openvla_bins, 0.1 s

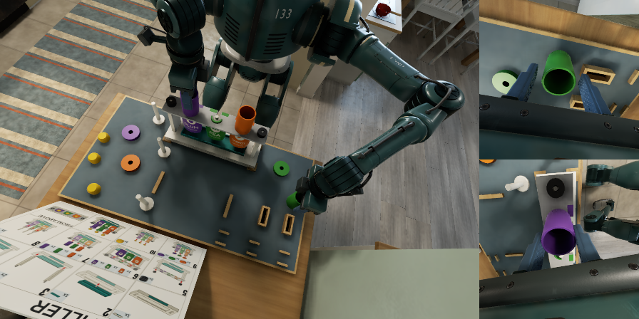R -123 -157 542, -14 38 91, 14 -91 40, 43. L 176 111 625, -14 39 91, -31 86 -41, 62. Base. Camera 1416, 14 -39 -91

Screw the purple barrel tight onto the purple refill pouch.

128 128 128 128 128 128 125 128 128 129 128 128 128 52 128 128 128
